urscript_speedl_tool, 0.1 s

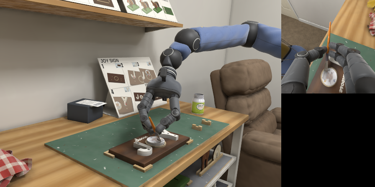R 53 232 667, -21 69 -69, -96 0 29, 2, tips 0 -13 176, 15 11 177, -15 11 178. Base. Camera 345, 1 20 98, 100 -5 0

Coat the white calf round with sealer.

speedl(in_tool([0.000, 0.000, 0.000, 0.00, 0.00, 0.00]), a=5)
rq_move(255)
set_thumb([0.000, 0.000, 0.000])
set_index([0.000, 0.000, 0.000])
set_middle([0.000, 0.000, 0.000])
set_base([0.000, 0.000, 0.00])
